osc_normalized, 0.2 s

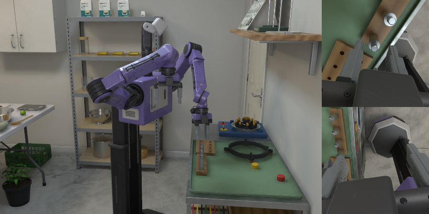R 345 -296 359, 0 0 -100, -81 -59 0, 94. L 428 -76 130, 12 -13 -98, -73 -68 0, 38. Base. Camera 1026 -1559 705, -48 84 -25, 87 49 0

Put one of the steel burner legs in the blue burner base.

[0.000, 0.000, 0.000, 0.000, 0.000, 0.000, -1.00, -0.002, 0.004, -0.107, 0.000, 0.000, -0.007, 0.20, 0.000, 0.000, 0.000]
